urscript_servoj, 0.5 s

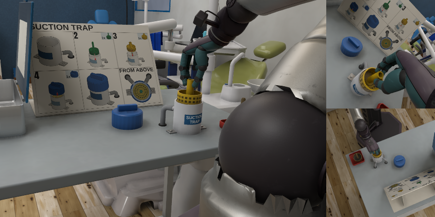R joints 99 49 73 91 -32 37 -20, 468 -370 139, 7 3 -100, 99 -14 7, 13, tips 16 32 124, 24 61 126, 6 58 126, -10 42 60, -21 40 55. Torso joints 625. Camera -52 284 312, 66 -70 -29, -72 -70 5
servoj([1.7287, 0.8493, 1.2689, 1.5951, -0.5649, 0.6463, -0.3429])
rq_move(221)
set_thumb([0.016, 0.032, 0.124])
set_index([0.024, 0.061, 0.126])
set_middle([0.006, 0.058, 0.126])
set_ring([-0.010, 0.042, 0.060])
set_little([-0.021, 0.040, 0.055])
set_torso([0.625])

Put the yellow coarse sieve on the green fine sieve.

servoj([1.6970, 0.8466, 1.2426, 1.5788, -0.5726, 0.6664, -0.3313])
rq_move(255)
set_thumb([0.016, 0.035, 0.123])
set_index([0.023, 0.056, 0.125])
set_middle([0.006, 0.057, 0.125])
set_ring([-0.010, 0.042, 0.059])
set_little([-0.021, 0.040, 0.054])
